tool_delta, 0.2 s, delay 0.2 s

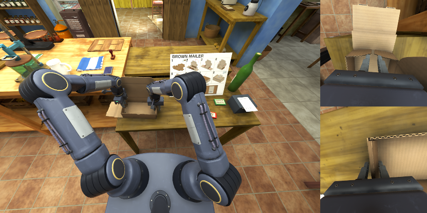R -24 678 461, 7 100 0, -100 7 4, 29. L -270 642 477, 0 100 0, 5 0 100, 22. Base. Head 2 54. Camera 705, 0 81 58, 100 0 0

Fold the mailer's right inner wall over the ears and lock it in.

R500500500500500500471 L500498513502499500502 B500500500 E501500
